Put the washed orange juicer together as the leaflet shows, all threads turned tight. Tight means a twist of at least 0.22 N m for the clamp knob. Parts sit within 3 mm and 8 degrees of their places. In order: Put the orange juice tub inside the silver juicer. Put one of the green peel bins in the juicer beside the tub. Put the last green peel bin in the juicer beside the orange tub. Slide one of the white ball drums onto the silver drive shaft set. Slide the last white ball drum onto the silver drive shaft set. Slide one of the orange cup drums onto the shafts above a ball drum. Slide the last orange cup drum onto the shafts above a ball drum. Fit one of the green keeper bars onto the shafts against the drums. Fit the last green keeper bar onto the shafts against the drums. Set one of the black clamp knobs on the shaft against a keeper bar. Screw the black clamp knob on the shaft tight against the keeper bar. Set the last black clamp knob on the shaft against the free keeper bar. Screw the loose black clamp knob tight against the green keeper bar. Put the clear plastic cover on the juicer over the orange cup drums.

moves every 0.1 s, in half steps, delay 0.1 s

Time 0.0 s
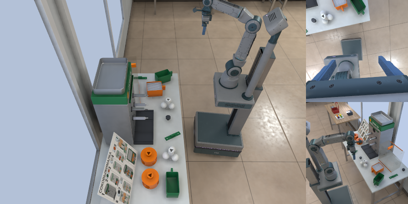C549 R591734640499600500513500599110e665700601

hold
R500494500
R500480500e500482500
R500464500e500464500
R500456500e500456500
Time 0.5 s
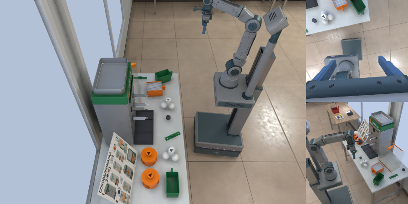C549 R591730640499600500513500599110e665699601

R500456500e500458500
R500464500e502458500
R500480500e502470500
hold
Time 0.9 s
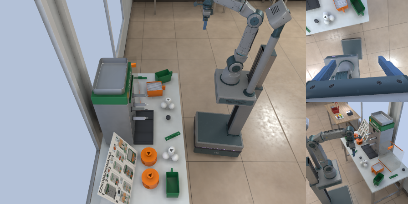C549 R591722640499600500513500599110e665689601

hold
hold
R500498500
hold
R489508504498500498500
